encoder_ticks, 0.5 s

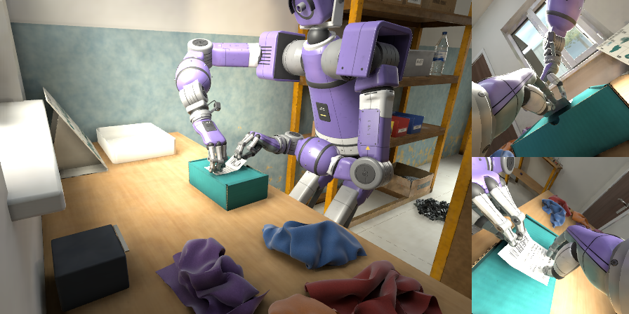R joints -56 146 64 100 -63 34 135, 466 -14 834, 0 1 -100, -2 100 1, 22, tips 15 28 124, 21 65 125, 4 66 125, -12 66 122. L joints 35 18 -80 117 -86 -84 79, 375 -24 843, 85 7 -53, -53 0 -85, 0, tips 13 -43 124, 22 -52 124, 4 -52 125, -10 -43 56. Torso joints 381. Base. Camera 870 729 1155, -51 -80 -33, -85 53 2
1409,3709,2771,3187,1329,2437,3589,22,15,28,124,21,65,125,4,66,125,-12,66,122,2450,2255,1140,3375,1074,1093,2947,0,13,-43,124,22,-52,124,4,-52,125,-10,-43,56,381,0,0,2048

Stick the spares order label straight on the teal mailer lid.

1406,3709,2770,3185,1329,2435,3585,22,15,28,124,21,64,125,5,66,125,-12,66,122,2450,2255,1140,3374,1074,1093,2948,0,18,-70,110,20,-39,117,5,-39,117,-10,-42,56,381,0,0,2048
